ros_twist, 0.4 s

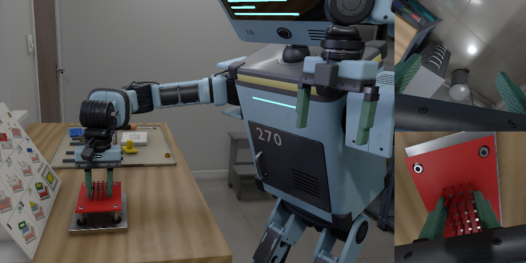R 555 -220 74, -1 0 -100, 90 -43 -1, 39. L 332 277 338, 0 0 -100, 0 100 0, 110. Base. Camera 898 630 491, -59 -76 -26, -80 60 5

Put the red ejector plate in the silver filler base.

right_twist: {linear: {x: 0.000, y: 0.001, z: -0.067}, angular: {x: 0.00, y: 0.00, z: 0.00}}
right_gripper: {position: 0.030}
left_twist: {linear: {x: 0.000, y: 0.000, z: 0.000}, angular: {x: 0.00, y: 0.00, z: 0.00}}
left_gripper: {position: 0.110}
cmd_vel: {linear: {x: 0.000, y: 0.000}, angular: {z: 0.000}}
